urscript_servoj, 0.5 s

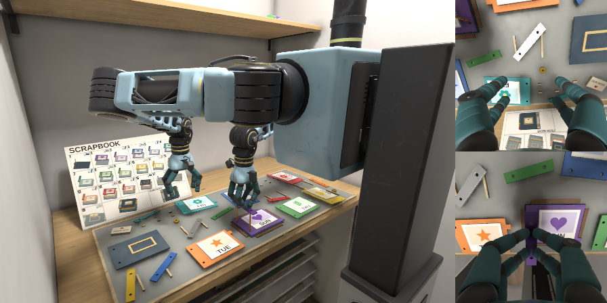R joints 73 6 -102 103 -110 81 10, 308 61 105, 0 0 -100, 1 -100 0, 3, tips 19 -10 129, 19 10 130, -19 10 130, -19 -9 130. L joints 93 44 -114 99 -92 67 140, 472 197 129, 0 0 -100, 9 100 0, 72, tips 19 44 131, 19 -44 131, -19 -44 131, -19 44 131. Torso joints 762. Base. Camera -256 520 501, 78 -55 -29, -58 -81 -1
servoj([1.2743, 0.1076, -1.7804, 1.7966, -1.9167, 1.4152, 0.1702]) # right
rq_move(248) # right
set_thumb([0.019, -0.010, 0.129]) # right
set_index([0.019, 0.010, 0.130]) # right
set_middle([-0.019, 0.010, 0.130]) # right
set_ring([-0.019, -0.009, 0.130]) # right
servoj([1.6146, 0.7746, -1.9941, 1.7313, -1.6056, 1.1777, 2.4421]) # left
rq_move(90) # left
set_thumb([0.019, 0.044, 0.131]) # left
set_index([0.019, -0.044, 0.131]) # left
set_middle([-0.019, -0.044, 0.131]) # left
set_ring([-0.019, 0.044, 0.131]) # left
set_torso([0.762])
set_base([0.000, 0.000, 0.0000])

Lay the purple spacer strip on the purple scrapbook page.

servoj([1.2564, 0.0966, -1.7977, 1.7637, -1.9346, 1.3931, 0.1580]) # right
rq_move(254) # right
set_thumb([0.019, 0.008, 0.119]) # right
set_index([0.019, -0.019, 0.111]) # right
set_middle([-0.019, -0.019, 0.111]) # right
set_ring([-0.019, 0.021, 0.111]) # right
rq_move(89) # left
set_index([0.019, -0.045, 0.131]) # left
set_middle([-0.019, -0.045, 0.131]) # left
set_ring([-0.019, 0.045, 0.131]) # left
set_base([0.000, 0.000, -0.0002])
